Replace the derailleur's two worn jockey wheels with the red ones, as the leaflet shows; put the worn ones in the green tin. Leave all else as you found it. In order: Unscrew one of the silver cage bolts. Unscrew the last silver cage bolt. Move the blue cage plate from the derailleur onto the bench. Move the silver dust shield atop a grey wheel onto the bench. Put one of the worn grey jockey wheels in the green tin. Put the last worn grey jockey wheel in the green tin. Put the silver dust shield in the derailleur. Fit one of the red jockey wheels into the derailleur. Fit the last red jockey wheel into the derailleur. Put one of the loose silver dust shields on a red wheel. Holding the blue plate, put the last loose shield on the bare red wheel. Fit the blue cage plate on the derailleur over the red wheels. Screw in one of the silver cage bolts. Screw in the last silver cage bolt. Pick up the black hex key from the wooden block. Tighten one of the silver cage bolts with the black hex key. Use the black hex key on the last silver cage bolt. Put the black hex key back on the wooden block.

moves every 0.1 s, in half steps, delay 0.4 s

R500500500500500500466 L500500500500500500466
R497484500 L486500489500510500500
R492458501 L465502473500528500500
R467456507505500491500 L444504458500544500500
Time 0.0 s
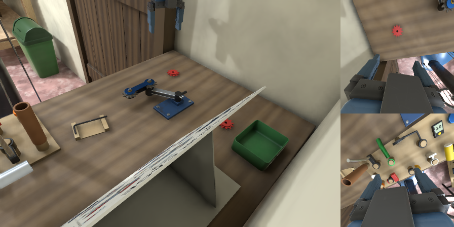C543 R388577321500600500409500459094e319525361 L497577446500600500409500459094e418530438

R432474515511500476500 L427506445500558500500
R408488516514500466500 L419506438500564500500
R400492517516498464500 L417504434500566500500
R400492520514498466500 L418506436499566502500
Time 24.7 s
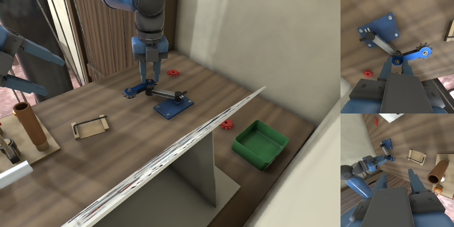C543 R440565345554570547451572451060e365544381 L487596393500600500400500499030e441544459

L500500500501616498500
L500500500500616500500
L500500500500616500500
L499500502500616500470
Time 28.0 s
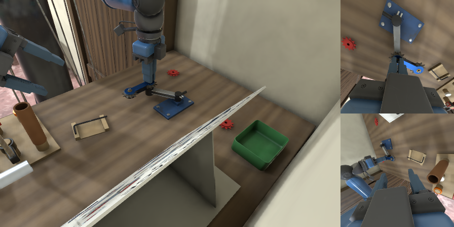C543 R440565345554570547451572451060e365544381 L486596393500600500473500404007e441544459

L504500501501384498500
L503500502501384498500
L503500502500384497500
L503500502501384498500
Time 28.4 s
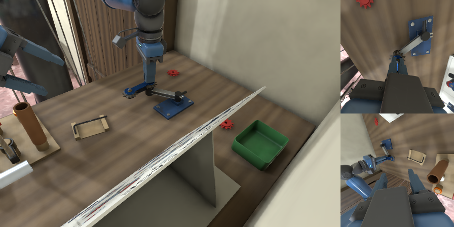C543 R440565345554570547451572451060e365544381 L486596393499600500558500418007e441544458

L503500502500392500523
L502500501500428500500
L502502501501478498500
L502502501501542498500
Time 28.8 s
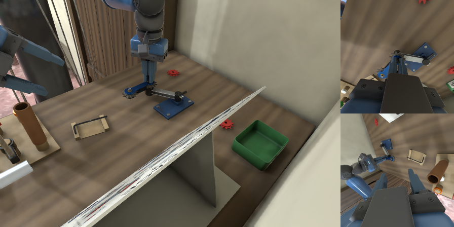C543 R440565345554570547451572451060e365544381 L486596393500600500600500494007e441544458

L502500501500594500500
L500498500500614500500
L500498500500616500500
L500500500500616500500
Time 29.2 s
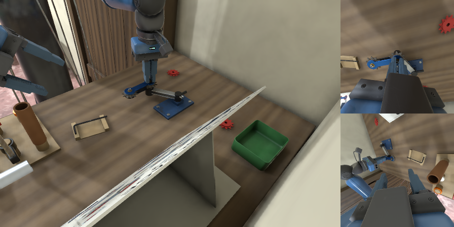C543 R440565345554570547451572451060e365544381 L487596393500600500595500530023e441544459

L500500500500616500500
L499500502500618500500
L499500502500616500500
L500500500500616500500
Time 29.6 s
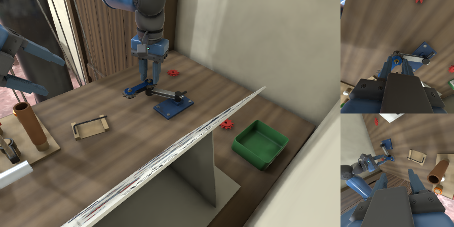C543 R440565345554570547451572451060e365544381 L487596393500600500585500448030e441544458

L500500500500616500500
L500498500500616500500
L500498500500616500500
L500500500500616500500
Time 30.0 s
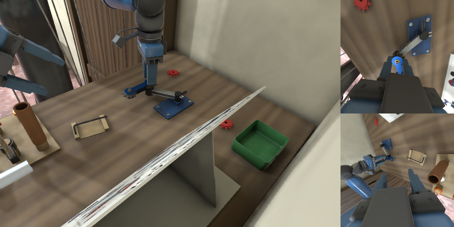C543 R440565345554570547451572451060e365544381 L487596393500600500512500401030e441544459

L500500500500618500500
L500500500500618500500
L500500500500616500500
L500500500500616500500
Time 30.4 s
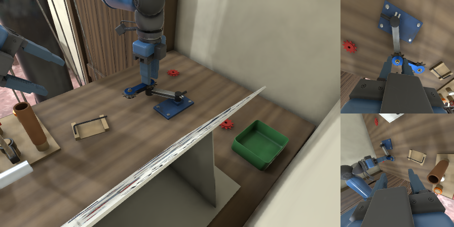C543 R440565345554570547451572451060e365544381 L487596393500600500430500428030e441544459

L500500500501616498500
L500498500501616498500
L500498500500616500500
L500500500500616500500
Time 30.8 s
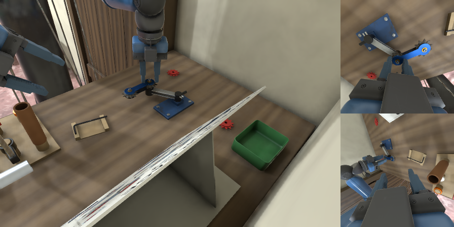C543 R440565345554570547451572451060e365544381 L487596393500600500401500510030e441544459

L500500500500616500500
L500500500500618500500
L500500500500616500470
L499500502500616500500
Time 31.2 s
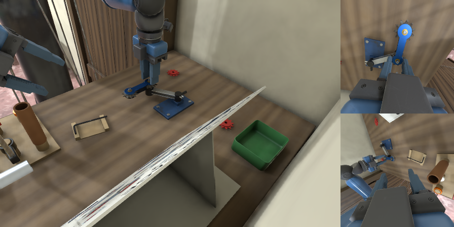C543 R440565345554570547451572451060e365544381 L487596393500600500446500584030e441544459

L500500500500608500500
L500498500500568500500
hold
hold
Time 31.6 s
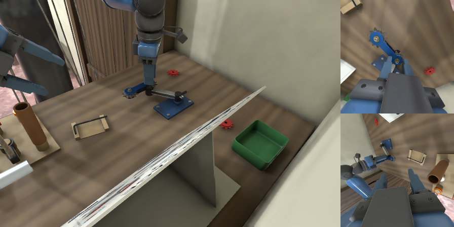C543 R440565345554570547451572451060e365544381 L487596393500600500532500595028e441544459

hold
hold
hold
L502498501500450500500
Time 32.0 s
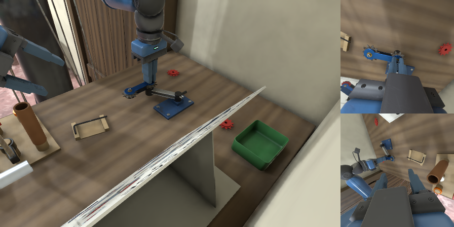C543 R440565345554570547451572451060e365544381 L487596393500600500567500574007e441544459

L500498503500400500500
L500498503500386500500
L502498501500384500500
L500498500500384500500
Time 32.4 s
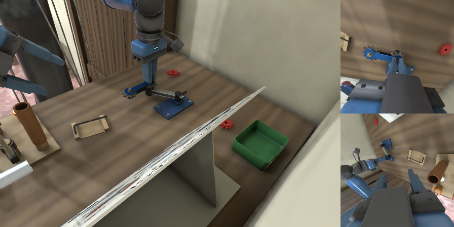C543 R440565345554570547451572451060e365544381 L487596393500600500563500578007e441544459

L500498500500384500500
L500498500500384500500
L500498500500384500500
L500498500500384500500
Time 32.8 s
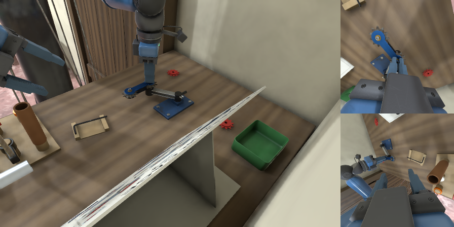C543 R440565345554570547451572451060e365544381 L487596393500600500481500598007e441544459

L501498498500384500500
L501498498500384500500
L503498500500384500500
L503498500500384500500
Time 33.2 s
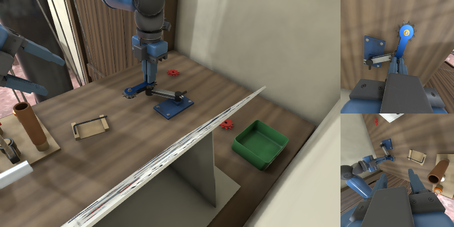C543 R440565345554570547451572451060e365544381 L486596393500600500412500547007e441544459

L503498500500384500500
L503498500500384500500
L503498500500384500500
L503498500500384500500
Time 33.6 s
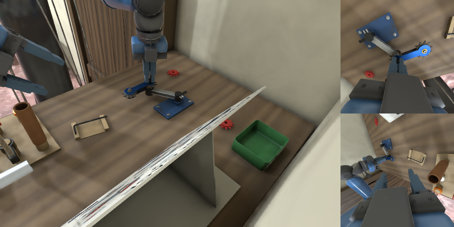C543 R440565345554570547451572451060e365544381 L486596393500600500408500461007e441544459

L503498500500384500500
L504498501501384498500
L504498501501384498500
L504498501500384497500
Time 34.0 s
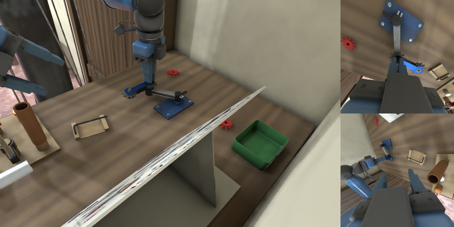C543 R440565345554570547451572451060e365544381 L486596393499600500473500404007e441544459

L504498501500384497500
L503498502500384500500
L503498502500384500500
L503498502501384498500
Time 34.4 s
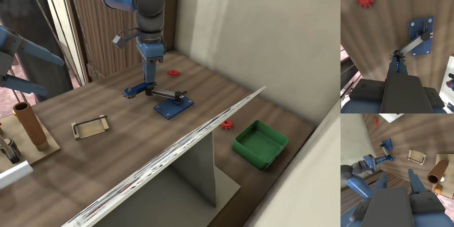C543 R440565345554570547451572451060e365544381 L486596393499600500558500419007e441544459

L503498502501392498523
L503498502501430498500
L502498501500480500500
L502498501500542500500
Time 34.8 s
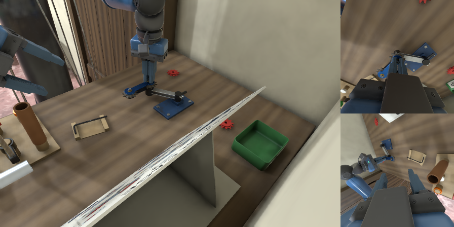C543 R440565345554570547451572451060e365544381 L486596393500600499600500494007e441544459

L500500503501592498500
L499500502501612498500
L500500500500618500500
L500498500500618500500
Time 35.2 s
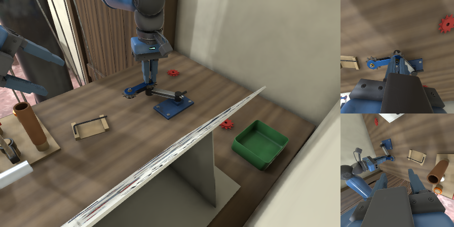C543 R440565345554570547451572451060e365544381 L487596393500600499596500530027e441544459

L500498500500616500500
L500500500502616501500
L500500500500616500500
L500500500500616500500
